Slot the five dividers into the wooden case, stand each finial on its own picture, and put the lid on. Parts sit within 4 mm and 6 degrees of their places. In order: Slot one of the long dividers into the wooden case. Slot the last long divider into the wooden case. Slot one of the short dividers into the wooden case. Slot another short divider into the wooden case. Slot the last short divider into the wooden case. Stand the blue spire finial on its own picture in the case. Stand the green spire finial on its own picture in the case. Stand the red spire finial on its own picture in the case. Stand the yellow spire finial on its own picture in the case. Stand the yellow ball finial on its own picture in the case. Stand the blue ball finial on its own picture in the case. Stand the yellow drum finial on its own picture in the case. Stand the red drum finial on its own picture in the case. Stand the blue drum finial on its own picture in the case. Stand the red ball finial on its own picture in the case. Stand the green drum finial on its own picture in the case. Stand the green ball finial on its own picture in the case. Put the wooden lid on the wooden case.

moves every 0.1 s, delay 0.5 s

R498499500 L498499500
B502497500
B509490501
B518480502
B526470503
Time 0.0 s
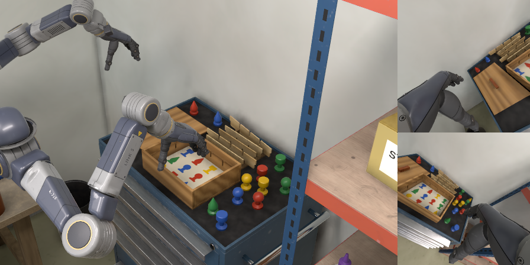C536 R489704507500600500577500564096t515488623i521606624m504606625r487607622l472604602e443702436 L436697627500600500423500436096t515512623i521394624m504394625r487393622l472396602e351682637

B533462503
B538456503
B540453503
L498499499 B540453504
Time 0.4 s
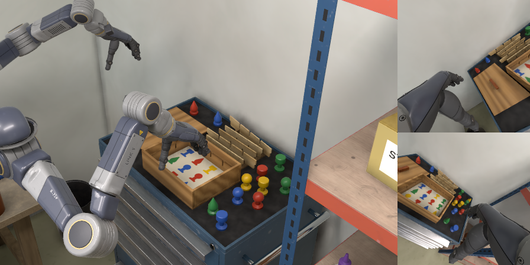C536 R491703507500600500577500564096t515488623i521606624m504606625r487607622l472604602e445702436 L438697627500600500423500436096t515512623i521394624m504394625r487393622l472396602e353682637

B539456504
B535460504
B529466503
B522474502
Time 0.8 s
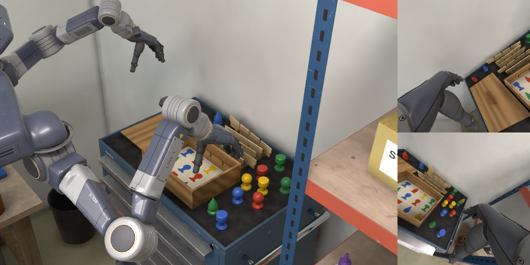C536 R515705504500600500577500564096t515488623i521606624m504606625r487607622l472604602e466702433 L461698624500600500423500436096t515512623i521394624m504394625r487393622l472396602e373682633

B515483501
hold
hold
hold
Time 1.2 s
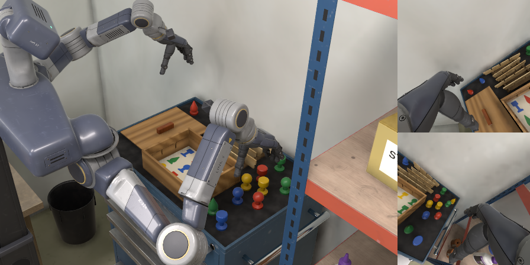C536 R540705502499600500576500565096t515488623i521606624m504606625r487607622l472604602e493702430 L485698621499600500424500435096t515512623i521394624m504394625r487393622l472396602e396682630

hold
hold
hold
hold
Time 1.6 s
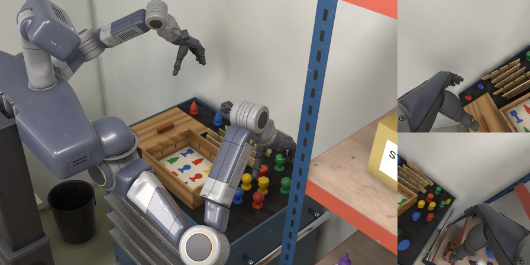C536 R548705501499600500576500566096t515488623i521606624m504606625r487607622l472604602e503702429 L493698620499600500424500434096t515512623i521394624m504394625r487393622l472396602e406682628

hold
hold
hold
hold
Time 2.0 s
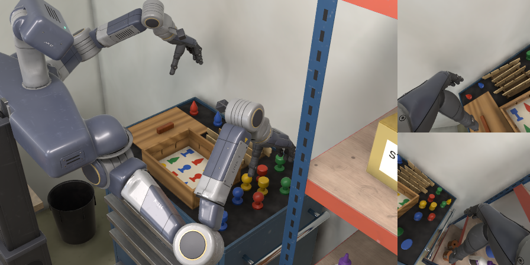C536 R547704501500600500576500565096t515488623i521606624m504606625r487607622l472604602e503702429 L491697620500600500424500435096t515512623i521394624m504394625r487393622l472396602e406682628

Li499500500m500507500r500502500
Li497500500m500533494r500520501l501508504
Li495500500m501555473r501551487l503537506
Li495500500m502550457r502562457l507561486
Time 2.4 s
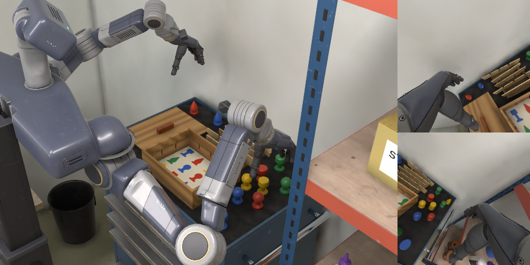C536 R547704501500600500576500566096t515488623i521606624m504606625r487607622l472604602e503702429 L492697620500600500424500435096t515512623i521394624m504394625r487393622l472396602e406682628

Lm502527461r502541448l506553460
R498499500 Lr502515463l504526456
Lm500503492r501501487l500504474
Lm500501495l500500492
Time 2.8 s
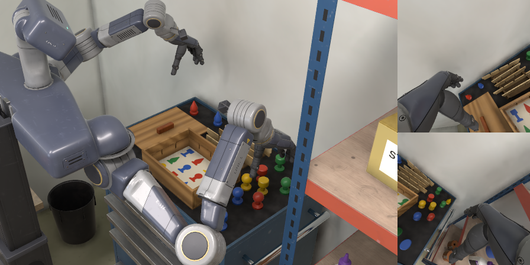C536 R548704501500600500576500566096t515488623i521606624m504606625r487607622l472604602e503702429 L492697620500600500424500435092t515512623i519394624m504417623r487407623l472401605e406682628

Lm500500496r500499496l501500495
Ll501499496
Ri501500500r500492501l500499501 Lr500500498l500499497
Ri502500500m501500500r500462496l502480507 Lr500500499
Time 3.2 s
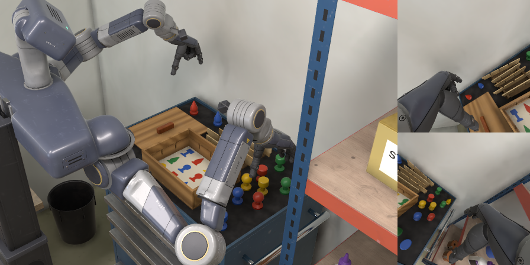C536 R547704501500600500576500566096t515488623i521606624m504606625r487607622l472604602e503702429 L491697620500600500424500434072t515512623i515395624m506456579r490460571l479462567e406682628

Rm502500500r502437471l505448498
Ri502500500m502500500r502447450l507438471
Rr502475452l505460452
Rr501496473l502487464
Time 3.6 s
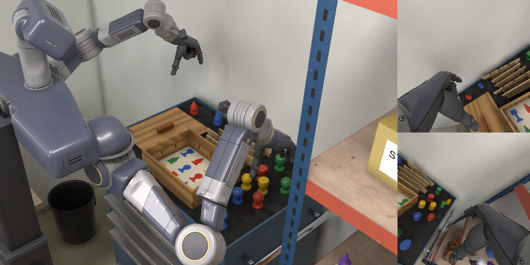C536 R547704501500600500576500566096t515488623i521606624m504606625r487606622l472604602e503702429 L492697620500600500424500435072t515512623i515395624m506456575r490460567l479461560e406682628

Rl500500483
hold
Rr500500499l500501497
hold
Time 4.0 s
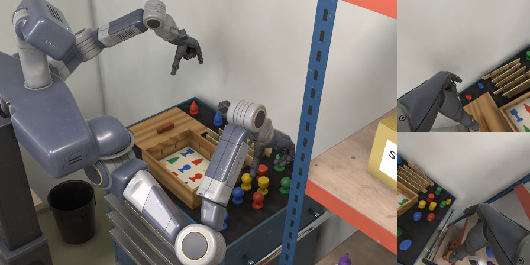C536 R547704501500600500576500566096t515488623i524605624m506606625r489541583l478542588e503702429 L492697620500600500424500435072t515512623i515395624m506456574r490460566l479461560e406682628

hold
hold
hold
hold
hold
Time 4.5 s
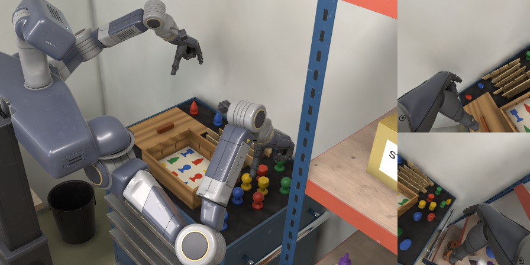C536 R547704501500600500576500566096t515488623i524605624m506606625r490540566l478539560e503702429 L492697620500600500424500435072t515512623i515395624m506456574r490460566l479461560e406682628

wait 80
R498502509t500502501i500497501m500498500 Lt500498500i500504501
R499506520t500510501i500487501m500490500 Lt500490502i500516502
R499511534500501499500t500511501i500486501m500488500 Lt500487501i500517501
R500515544501502499500t500514501i500489500m500488500 Lt500485500i500513500
R499517550501502499500t500512500i500490500m500488500 Lt500489500i500511500
R499518551501502499500t500512500i500489500m500488500e519499530 Lt500488500i500513500
R499518551501502498500t500512500i500489500m500488500 Lt500486500i500512500
R500517550501502498500t500511500i500489500m500488500 Lt500488500i500505500
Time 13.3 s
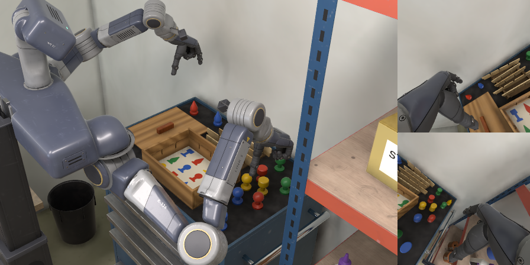C536 R547706505500600500576500566095t515491624i524600626m506603625r490540566l478539560e505703431 L491697620500600500424500435065t515509624i515401625m506456574r490460566l479461560e406682628

R500517550501502499500t500510500i500488500m500488500 Lt500497500i500504500
R499517551501502499500t500509500i500487500m500488500 Lt501487498i502517497m500500498r500500498l500500498
R499518551501502498500t500509500i500487500m500488500e511499541 Lt500501500i500501500m501500500r499500500l501500500
R500518551501502498500t500510500i500493500m500489500e508500541 Lt501486497i501511497m500500499r500500499l500500499
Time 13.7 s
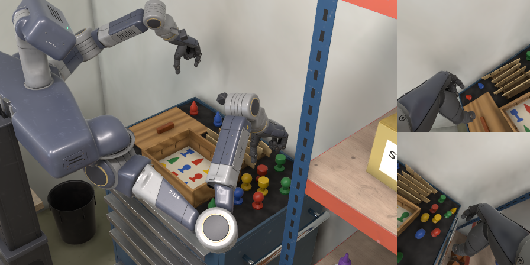C536 R548713526501600501577499563062t515508625i524584626m506586625r490540566l478539560e513703443 L492698620500600500424500434039t515492624i515419625m506456574r490460566l479461560e406682628

R500517550501502499500t500510500i500495500m500494500e506499543 Lt499504501i499491501m500500501r500500501l500500501
R499517550501502499500t500505500m500496500
R500517550501502498500t500504500m500499500 Lt499507501
R500518550t500504499i499497499m500497499r500500499l501500499
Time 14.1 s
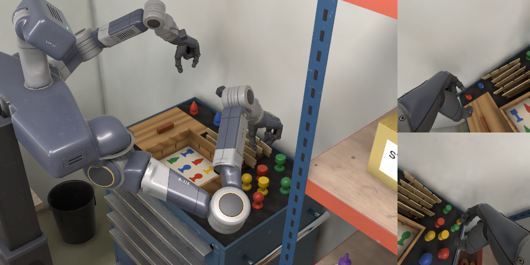C536 R548721548502600502579497561035t515520625i524569626m506571625r490540566l478539560e519704460 L492697620500600500424500434022t515481624i516430625m506457574r490460566l478461559e406682628

R500519550501502499500t500502500i500500499m501500500l501500500
R500520549502502499500e491499545
R500523547502502498500m500501500e488499544
R501526543
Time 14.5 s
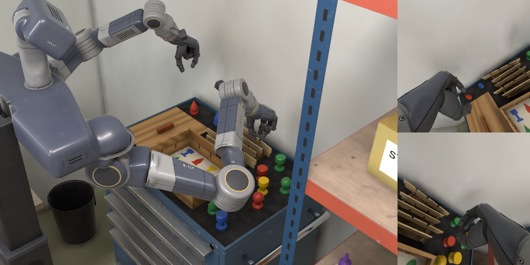C536 R548729571504600502581496559015t515531625i524561626m506561626r490540566l478539560e522703478 L491698620500600500424500434020t515478624i516429625m506457574r490460566l478461559e406682628

R500529534501502499500
R501528523501502499500
R501522512501502499500
R500515504501501499500
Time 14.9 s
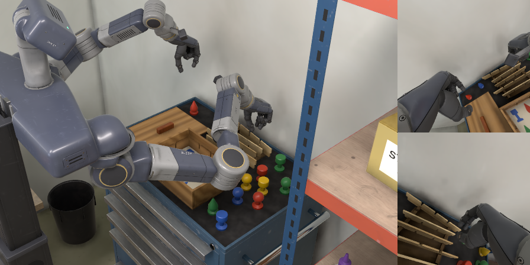C536 R548738593505600503582494556011t515533625i524560625m507560625r490540566l479539560e519703498 L491697620500600500424500434024t515480624i515426625m506457574r490460566l478461560e406682628

R499507500
R500502498
hold
hold
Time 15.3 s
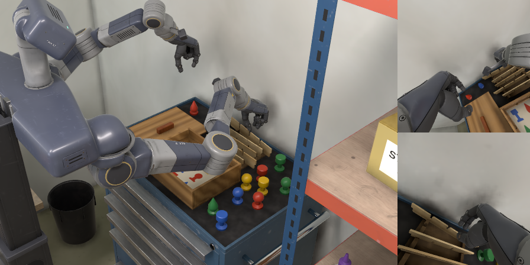C536 R549750609507600504584493554012t515533625i524560625m506560625r490540566l479539560e512705513 L491697620500600500424500434024t515480624i515426625m506457574r490460566l478461560e406682628

hold
hold
hold
R499499498 L499499497
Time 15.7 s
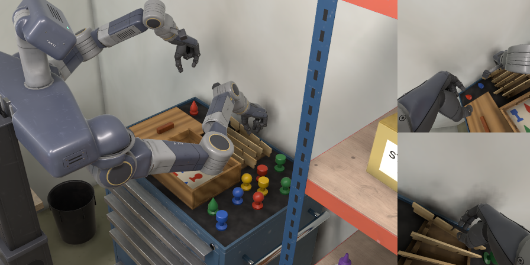C536 R549755610507600504584491554012t515533625i524560625m506560625r490540566l479539560e511707515 L491697620500600500424500435024t515480624i515426625m506457574r490460566l478461560e406682628

hold
R499499498
L499499499
hold
R499500498
R499505498
R499510499
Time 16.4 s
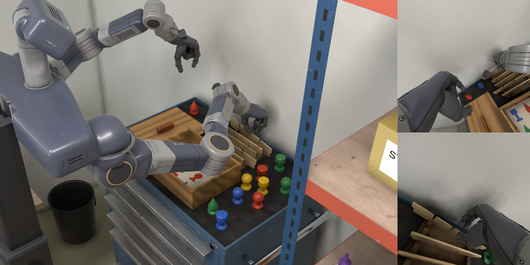C536 R549755610507600504584491554012t515533625i524560625m506560625r490540566l479539560e511707514 L491697620500600500424500434024t515480624i515426625m506457574r490460566l478461560e406682628

R499511499
R500508499
R500505499
hold
hold
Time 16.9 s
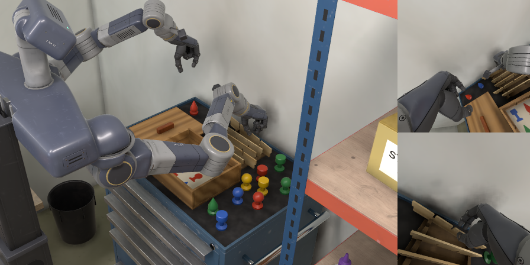C536 R549756610507600504584491553012t515533625i524560625m506560625r490540566l479539560e511708514 L491697620500600500424500434024t515480624i515426625m506457574r490460566l478461560e406682628

hold
hold
Rt500506499i500496500m500495500
hold
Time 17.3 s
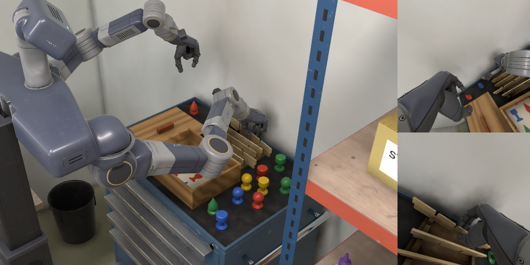C536 R549760610507600504584492554012t515533625i524560625m506560625r490540566l479539560e510709515 L491697620500600500424500434024t515480624i515426625m506457574r490460566l478461560e406682628

Rt500506500i500496500m500495500
Rt500504500i500496500m500495500
Rt500504500i500496500m500500499
Rt500501499i499500500m500499499
R499500498t500506498i499498499m500496498l500500499
Rt501511496i498495498m499493498r500500497l500500497
Rt501514495i499493497m499492497
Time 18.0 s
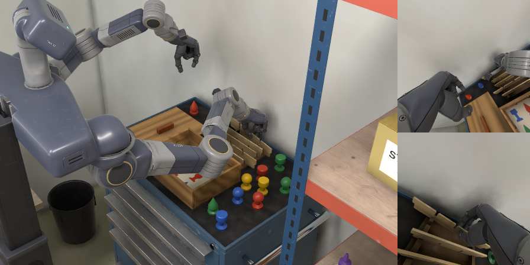C536 R549760610507600504584491554003t515538624i524557625m506556625r490540566l479539560e510710515 L491697620500600500424500435024t515480624i515426625m506457574r490460566l478461560e406682628

Rr500500497l501500497
R499499498501501500500r500500497l501501498
R500498498502501501500l501501498
R500496497504500502500r500500497l500500498
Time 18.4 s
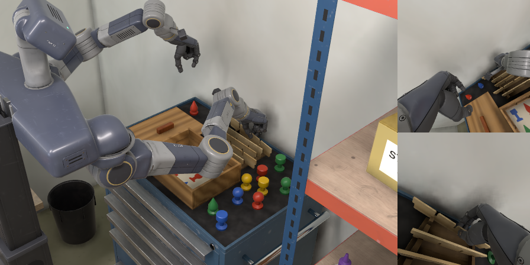C536 R549760610507600504584491554001t515540624i524556625m507555625r490540565l479539559e510710514 L491697620500600500424500434024t515480624i515426625m506457574r490460566l478461560e406682628

R501494496505500503500l500500498e504500491
R501493496506500504500r500501497l500500498e505499490
R501491496507500504500
R500492496506499503500r500501498l500501498
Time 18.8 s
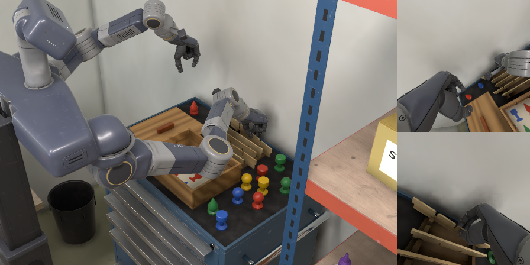C536 R549760610507600505584491553000t515540624i524555625m506555625r490540561l479540556e510710514 L491697620500600500424500434024t515480624i515426625m506457574r490460566l478461560e406682628

R499493496504498502500
R499495496502496501500
R497497497501494501500r499501499l500501499
R497498497501493501500
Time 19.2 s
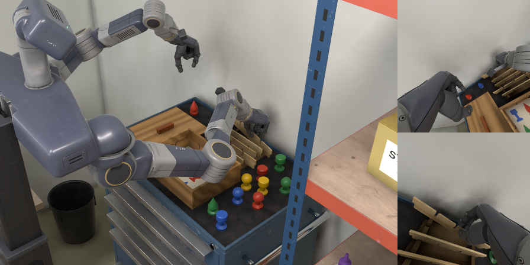C536 R550758609502599513585491552000t515540624i524555625m506555625r490540558l479540553e512710510 L491697620500600500424500435024t515480624i515426625m506457574r490460566l478461560e406682628

R496498497500492500500
R497498497500494500500r500502499
R498498498500496500500
hold
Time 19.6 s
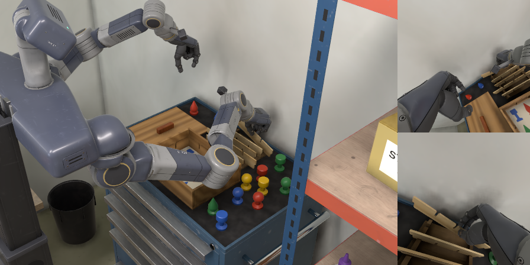C536 R550755608499598518583491556000t515540624i524555625m506555626r490541557l478541552e514711506 L491697620500600500424500435024t515480624i515426625m506457574r490460566l478461560e406682628

hold
hold
hold
R499491499
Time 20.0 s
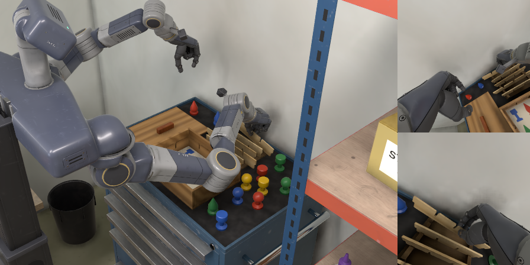C536 R549755607497598518577491563000t515540624i524555625m506555625r490543556l478542551e514712503 L491697620500600500424500434024t515480624i515426625m506457574r490460566l478461560e406682628

R498480498
R497468497499500499500
R493462495e506482500
R484466488498500498500e507485493
R474475479497500498500e507492486
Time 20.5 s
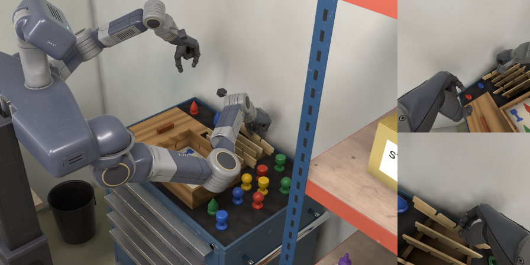C536 R548755607496598518576491564000t515540624i524555625m506555625r490543555l478542551e514712503 L491697620500600500424500434024t515480624i515426625m506457574r490460566l478461560e406682628

R465486472497500498500e505501482
R461495468497500498500e504505478
R458500467497500498500e502508479
R458501466497500498500e501507482
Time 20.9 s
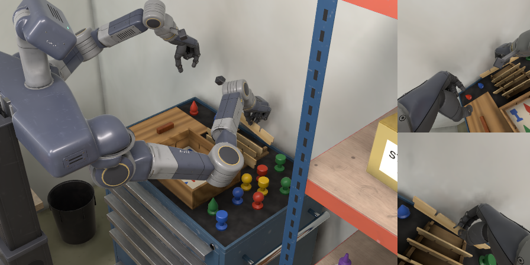C536 R546741606498599517576491564000t515540624i524555625m506555625r490543555l478542551e516707503 L491697620500600500424500435024t515480624i515426625m506457574r490460566l478461560e406682628

R458500467497500499500e501506484
R458501467497500499500e500505488
R458502467497500499500e499505490
R460505469497500498500e498506494
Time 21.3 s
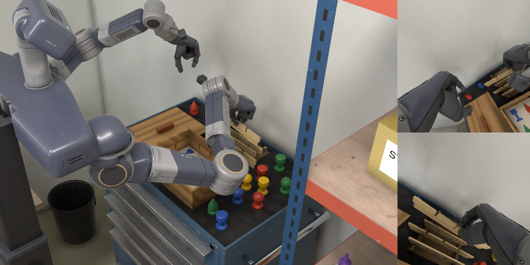C536 R532736594502599513576490564000t515540624i524555625m506555625r490543555l478542551e519706494 L491697620500600500424500435024t515480624i515426625m506457574r490460566l478461560e406682628

R469511476497500498500e498508496
R480517485e497509497
R490518493498500500500
R496514498
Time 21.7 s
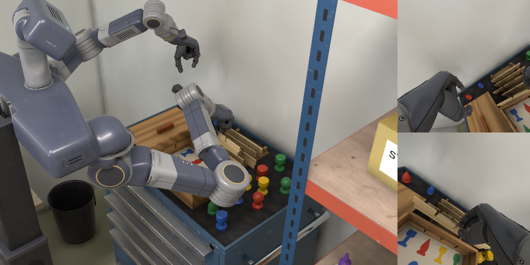C536 R514736579505599509576490565000t515540624i524555625m506555625r490543555l478542551e520709487 L491697620500600500424500435024t515480624i515426625m506457574r490460566l478461560e406682628

R499508500
hold
R499500499
hold
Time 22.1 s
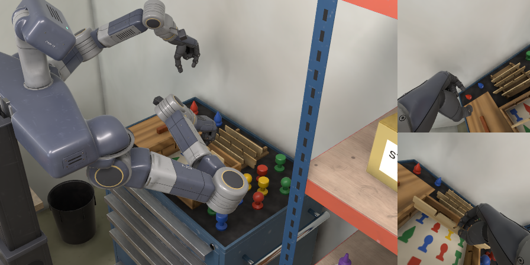C536 R503741570507600506576491565000t515540624i524555625m506555625r490543555l478542551e519712484 L491697620500600500424500435024t515480624i515426625m506457574r490460566l478461560e406682628

hold
hold
hold
hold
R499500500
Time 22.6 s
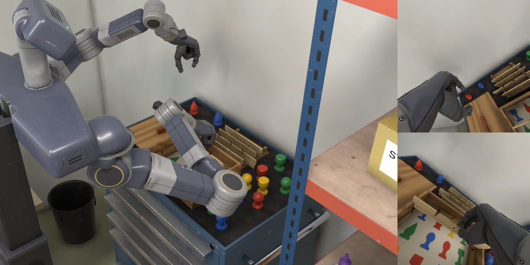C536 R503745570507600505576491565000t515540624i524555625m506555625r490543555l478542551e518714483 L491697620500600500424500435024t515480624i515426625m506457574r490460566l478461560e406682628

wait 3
R499501499
R499502499499499500500
R499504499m500492496
R499506499
R499508499
R500510499
R499512500
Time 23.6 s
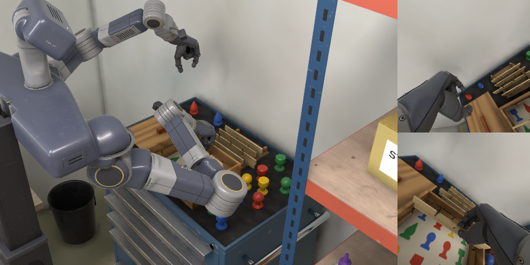C536 R503745570507600505575491565000t515540624i524555625m506555625r490543555l478542551e518714483 L491697620500600500424500435024t515480624i515426625m506457574r490460566l478461560e406682628

R499512499
R499510499
R499508499e500499499
R499504500e501498500
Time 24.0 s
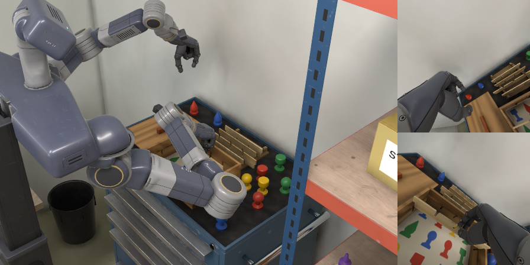C536 R503748570507600504575492566000t515540624i524555625m507554625r490543555l478542551e517716483 L491697620500600500424500435024t515480624i515426625m506457574r490460566l478461560e406682628

hold
hold
hold
hold
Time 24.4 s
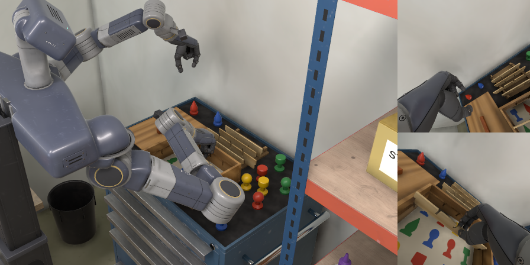C536 R503753570507600505575492566000t515540624i524555625m507554625r490543555l478542551e516718481 L491697620500600500424500435024t515480624i515426625m506457574r490460566l478461560e406682628

R499497500
R499494500499500499500
R498490500498500498500
R498487500497500498500
R498486500497500498500
R499487500497500497500
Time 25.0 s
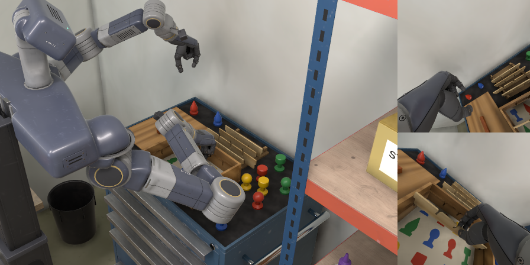C536 R503754570507600505575492566000t515540624i524555625m507554625r490543555l478542551e516718481 L491697620500600500424500435024t515480624i515426625m506457574r490460566l478461560e406682628

R499489500
R499492499499501499500
R499496499
hold
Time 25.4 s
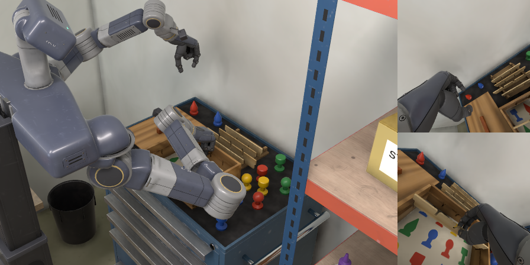C536 R503751570508600503575492566000t515540624i524555625m507554625r490543555l478542551e517716484 L491697620500600500424500435024t515480624i515426625m506457574r490460566l478461560e406682628

hold
hold
R499500498501500501500
R499502498
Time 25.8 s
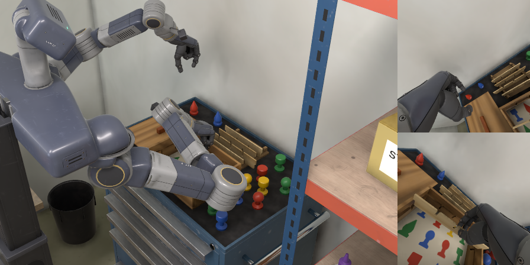C536 R503746570511599499575492566000t515540624i524555625m507554625r490543555l478542551e518713487 L491697620500600500424500434024t515480624i515426625m506457574r490460566l478461560e406682628

R500503498
R500506499
R499509499
R499511499e499502497
R499512499
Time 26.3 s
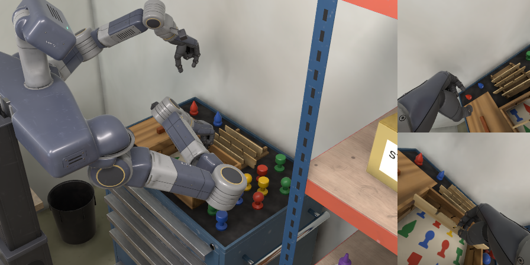C536 R503746570511599499575492566000t515540624i524555625m507554625r490543555l478542551e518713487 L491697620500600500424500435024t515480624i515426625m506457574r490460566l478461560e406682628

R499510500
R499508500
R499504499
R499501499
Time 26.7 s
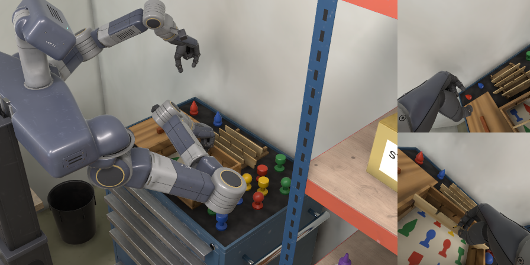C536 R503749570510599500575492566000t515540624i524555625m507554625r490543555l478542551e517715486 L491697620500600500424500435024t515480624i515426625m506457574r490460566l478461560e406682628

hold
hold
R499501499500499501500
R499504499
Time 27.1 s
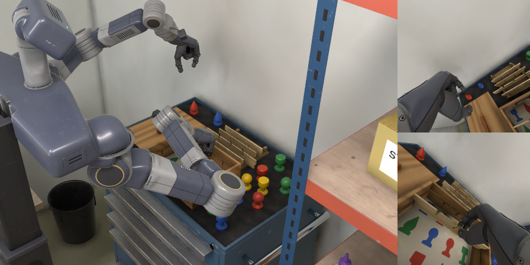C536 R503753570511599500575492565000t515540624i524555625m507554625r490543555l478542551e517716485 L491697620500600500424500434024t515480624i515426625m506457574r490460566l478461560e406682628

R500506499
R500506499
R499504499
hold
hold
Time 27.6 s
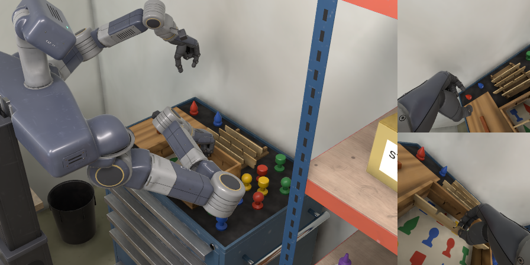C536 R503754570510599500575492566000t515540624i524555625m507554625r490543555l478542551e517717484 L491697620500600500424500435024t515480624i515426625m506457574r490460566l478461560e406682628

hold
R499501500
R499504500
R499506499
